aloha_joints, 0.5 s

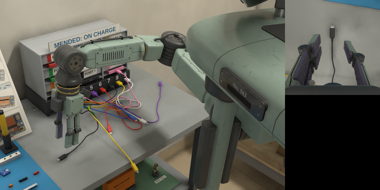R joints 0 97 -80 109 102 -87 -11, 474 416 73, -9 15 -98, 86 51 0, 46. Torso joints 617. Base. Camera -392 490 737, 80 -29 -52, -33 -94 2
[0.008, 1.695, -1.399, 1.900, 1.780, -1.521, -0.192, 0.38, 0.617, 0.000, 0.000, 0.000]

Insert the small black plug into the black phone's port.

[0.003, 1.685, -1.408, 1.905, 1.767, -1.512, -0.181, 0.17, 0.617, 0.000, 0.000, 0.000]
